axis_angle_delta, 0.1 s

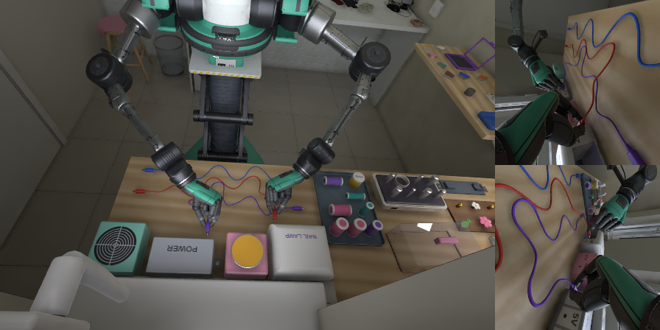R 650 -15 55, 65 3 -76, -5 100 0, 0, tips 15 36 123, 16 57 125, 7 45 63, -10 43 56, -22 42 50. L 599 184 54, 65 -3 -76, 4 100 0, 0, tips 15 -37 123, 16 -57 125, 7 -45 63, -10 -42 56, -22 -41 51. Base. Camera 934 36 730, -59 7 -80, 0 100 9

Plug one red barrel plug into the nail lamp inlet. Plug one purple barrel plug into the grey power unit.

right position: 0.5 -0.2 -1.2; rotation: -0.04 -0.16 -0.99 0.4; thumb: 0.5 3.0 -1.4; index: 0.6 -2.9 -1.5; middle: 0.0 -0.1 0.1; ring: 0.0 0.0 0.0; little: 0.0 0.0 0.0
left position: 0.4 0.2 -1.2; rotation: 1.00 -0.09 -0.01 0.5; thumb: 0.4 -2.9 -1.4; index: 0.6 3.0 -1.6; middle: 0.0 0.0 0.0; ring: 0.0 0.0 0.0; little: 0.0 0.0 0.0
base: 0.0 0.0 0.0
